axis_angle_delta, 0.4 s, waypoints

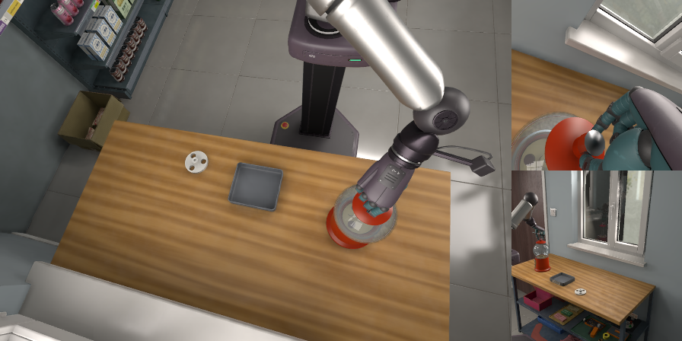R 553 175 317, 0 0 -100, 91 -42 0, 14, tips 15 26 124, 15 66 125, 7 44 66, -10 41 59, -21 40 54. Base. Camera 735 28 939, -31 -20 -93, -23 96 -14

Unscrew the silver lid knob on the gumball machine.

position: -0.1 -0.1 0.1; rotation: 0.01 0.00 1.00 37.4; gripper: 0.0; thumb: 0.1 1.5 -0.4; index: 0.2 -1.5 -0.4; middle: 0.0 0.1 -0.3; ring: 0.0 0.1 -0.3; little: 0.0 0.0 -0.1
base: 0.0 0.0 0.0
